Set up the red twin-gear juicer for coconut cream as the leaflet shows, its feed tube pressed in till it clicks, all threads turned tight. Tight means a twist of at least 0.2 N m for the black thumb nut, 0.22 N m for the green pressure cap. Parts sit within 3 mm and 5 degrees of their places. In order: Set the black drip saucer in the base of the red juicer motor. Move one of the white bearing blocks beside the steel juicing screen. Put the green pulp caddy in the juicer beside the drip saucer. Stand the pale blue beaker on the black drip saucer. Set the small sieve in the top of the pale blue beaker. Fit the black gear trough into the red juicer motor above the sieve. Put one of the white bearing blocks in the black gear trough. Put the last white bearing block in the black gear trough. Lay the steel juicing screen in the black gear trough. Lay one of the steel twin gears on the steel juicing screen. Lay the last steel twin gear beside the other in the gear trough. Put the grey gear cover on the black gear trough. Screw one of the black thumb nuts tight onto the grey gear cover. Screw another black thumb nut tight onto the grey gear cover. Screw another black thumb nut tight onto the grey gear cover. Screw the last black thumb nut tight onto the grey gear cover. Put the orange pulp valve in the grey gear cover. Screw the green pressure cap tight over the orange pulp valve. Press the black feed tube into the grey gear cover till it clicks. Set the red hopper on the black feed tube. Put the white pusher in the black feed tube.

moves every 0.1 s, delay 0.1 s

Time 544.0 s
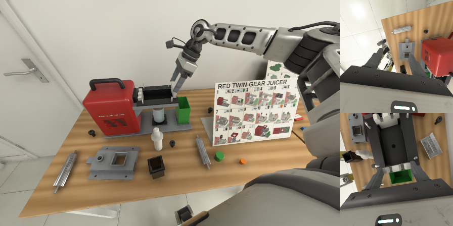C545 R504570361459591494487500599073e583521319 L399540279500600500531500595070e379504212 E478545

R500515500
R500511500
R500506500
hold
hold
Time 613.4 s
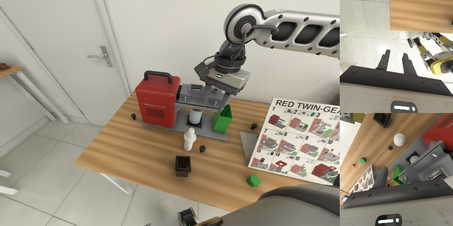C545 R537567318500600500418499558048e606516298 L405541289500600500592500460034e377505225 E484545

R502525488500464500500e505508497
R502526490500464500500
R502528491500464500500
R501529493500464500500
R501530494500464500500
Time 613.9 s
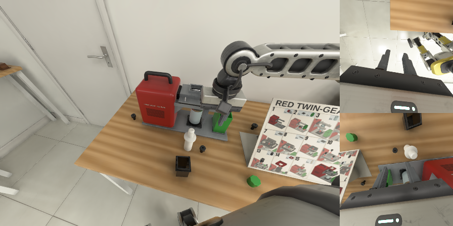C545 R538581314500600500400500500048e608521297 L405541289500600500592500460034e377505225 E484545

R501531495500464500500
R501533497500464500500e499508502
R500534498500464500500
R500534499500464500500
R501535499500465500500
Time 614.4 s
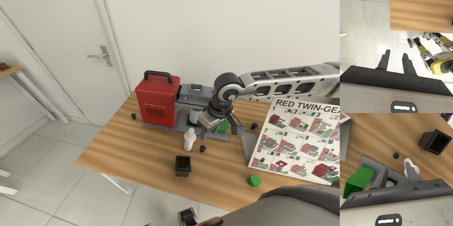C545 R538600312500600499426500433048e607527299 L405540289500600500592500460034e378505225 E484545

R500533500500473500500
R500529500500484500500
R500520500500492500500
hold
R500501500
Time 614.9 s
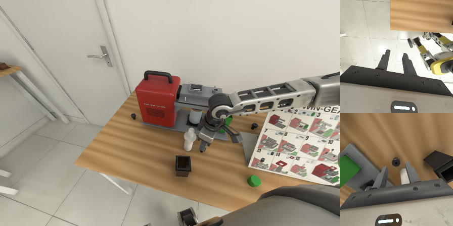C545 R538611312500600499443500418048e605531301 L405540289500600500592500460034e377505225 E484545

hold
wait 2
R500508500
R501516500501501501500
R501521500
R500522500e494505505
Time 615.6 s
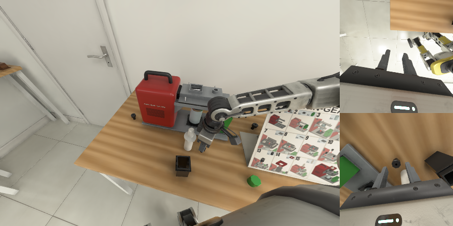C545 R538615312500600500442500418048e604533301 L405540289500600500592500460034e378505225 E484545

R500516500
R500507500
R500502500
hold
R500500500500500500460
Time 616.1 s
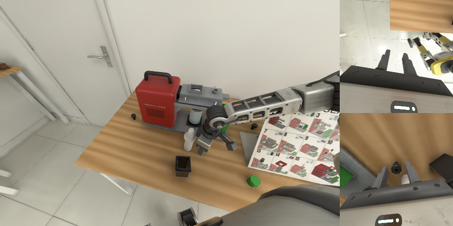C545 R538621312499600500442500418048e603535303 L405541289500600500592500460034e377505225 E484545

R500500500500500500460
R500500500500500500470
hold
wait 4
R500486500
R500471501
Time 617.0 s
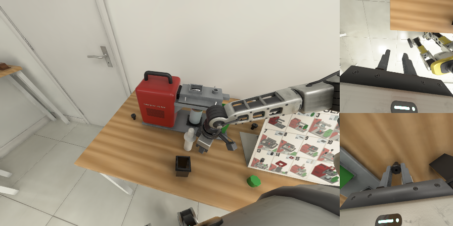C545 R538621312500600500442500418025e603534302 L405541289500600500592500460034e377505225 E484545

R499457503500501500500
R499447505500502499500
R498442510500503499500
R497442515500504500500
R496442519499505500500e496477501
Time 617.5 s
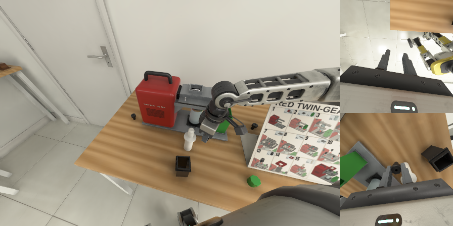C545 R537591316499600501439500421025e607525299 L405541289500600500592500460034e377505225 E484545

R495442520499506500500
R494443521500506499500
R494444523500507499500
R494447528500509500500
R493451534500512500500e480478510
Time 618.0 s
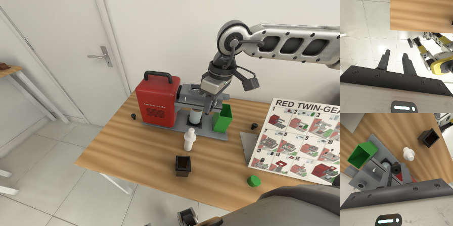C545 R534561329500600500429500430025e601513302 L405541289500600500592500460034e377505225 E484545

R490460542500515500500e474479514
R488470549501518500500e468483517
R487482555501519500500e464490519
R487492559501520500500e459492519
R488503558501519500500
